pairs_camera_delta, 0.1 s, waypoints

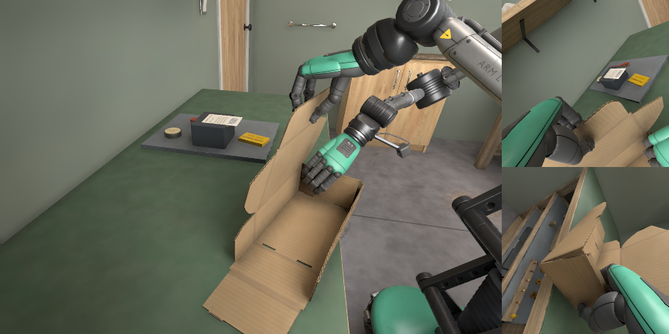R 167 46 702, -43 62 65, -53 41 -74, 8, tips 15 42 122, 21 65 124, 4 65 123, -12 65 121, -27 66 109. L 110 -100 526, -21 76 62, 75 53 -39, 0, tips 15 -38 124, 19 -50 125, 2 -49 124, -12 -48 121, -27 -50 109. Base. Camera 425, 2 -86 -51

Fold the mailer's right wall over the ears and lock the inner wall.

R: position x=-3 y=+8 z=+6 rotation rx=+1.9 ry=-1.2 rz=+1.9 grip=-8 thumb thumb_x=+3 thumb_y=+10 thumb_z=-3 index index_x=+0 index_y=-9 index_z=-2 middle middle_x=+0 middle_y=-2 middle_z=+0 ring ring_x=+0 ring_y=-2 ring_z=+0 little little_x=+0 little_y=+0 little_z=+0 | L: position x=-2 y=+4 z=+1 rotation rx=-0.2 ry=-0.2 rz=-0.6 thumb thumb_x=+2 thumb_y=-26 thumb_z=-11 index index_x=+1 index_y=+13 index_z=-5 middle middle_x=+4 middle_y=+11 middle_z=-6 ring ring_x=+0 ring_y=+2 ring_z=-1 little little_x=+1 little_y=+1 little_z=+0 | base forward=+1 left=+0 turn_left=+0.0
